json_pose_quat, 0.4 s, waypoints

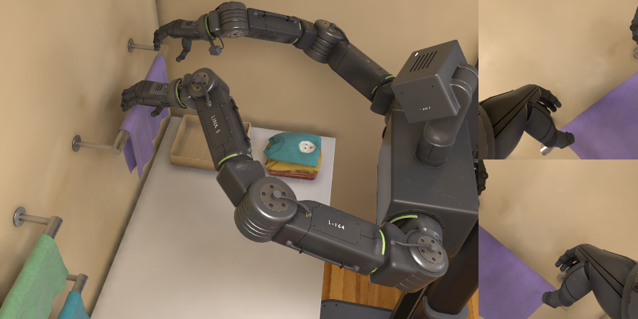R 691 -254 1328, 48 0 -88, 88 0 48, 48, tips 13 9 105, 17 70 105, 4 70 105, -10 70 102, -23 72 92. L 691 -42 1329, 48 -9 -87, -88 -1 -48, 48, tips 13 -9 105, 18 -70 105, 3 -70 105, -11 -70 102, -24 -72 92. Base. Camera 302 765 2121, 13 -65 -75, -98 -20 0
{"right": {"position": [0.691, -0.254, 1.328], "rotation": [0.174, 0.685, 0.685, 0.176], "gripper": 0.048, "thumb": [0.013, 0.009, 0.105], "index": [0.017, 0.070, 0.105], "middle": [0.004, 0.070, 0.105], "ring": [-0.010, 0.070, 0.102], "little": [-0.023, 0.072, 0.092]}, "left": {"position": [0.691, -0.042, 1.329], "rotation": [0.144, -0.678, 0.690, -0.209], "gripper": 0.048, "thumb": [0.013, -0.009, 0.105], "index": [0.018, -0.070, 0.105], "middle": [0.003, -0.070, 0.105], "ring": [-0.011, -0.070, 0.102], "little": [-0.024, -0.072, 0.092]}, "base": [0.000, 0.000, 0.000]}

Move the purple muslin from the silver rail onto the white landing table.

{"right": {"position": [0.725, -0.256, 1.283], "rotation": [0.145, 0.691, 0.694, 0.142], "index": [0.018, 0.070, 0.105]}, "left": {"position": [0.726, -0.040, 1.284], "rotation": [0.122, -0.689, 0.694, -0.168], "gripper": 0.049, "little": [-0.023, -0.072, 0.092]}}
